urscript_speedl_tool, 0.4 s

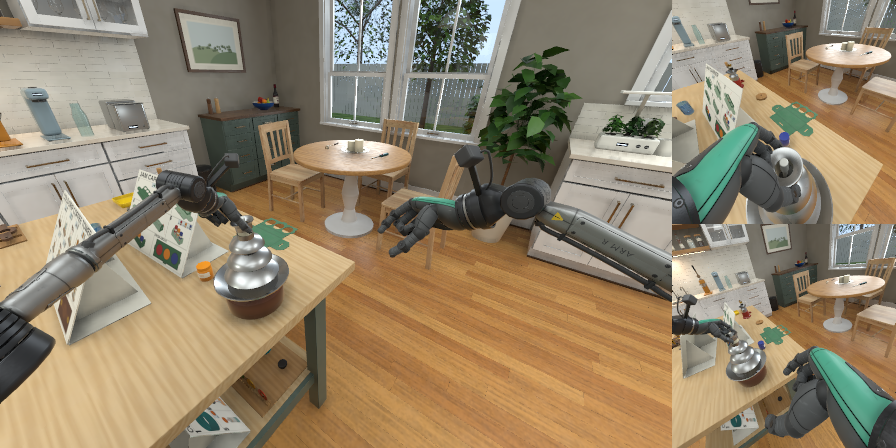R 104 273 426, -72 69 -9, -11 1 99, 42, tips 15 7 124, 15 85 126, 6 44 74, -10 40 66, -21 39 59. L -237 349 606, 46 85 25, 52 -3 -85, 30, tips 15 -15 124, 15 -75 125, 6 -45 63, -10 -43 56, -22 -42 51. Base. Camera 617, 1 50 87, 100 -1 0

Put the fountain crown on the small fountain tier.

speedl(in_tool([0.000, 0.000, 0.000, 0.00, 0.00, 0.00]), a=5) # right
rq_move(144) # right
set_thumb([0.000, 0.000, 0.000]) # right
set_index([0.000, 0.000, 0.000]) # right
set_middle([0.000, 0.000, 0.000]) # right
set_ring([0.000, 0.000, 0.000]) # right
set_little([0.000, 0.000, 0.000]) # right
speedl(in_tool([0.001, 0.000, -0.026, 0.00, 0.00, 0.00]), a=5) # left
rq_move(108) # left
set_thumb([-0.001, 0.040, 0.000]) # left
set_index([0.000, -0.048, 0.000]) # left
set_middle([0.000, 0.003, 0.018]) # left
set_ring([0.001, 0.004, 0.016]) # left
set_little([0.000, 0.003, 0.014]) # left
set_base([0.000, 0.000, 0.000])
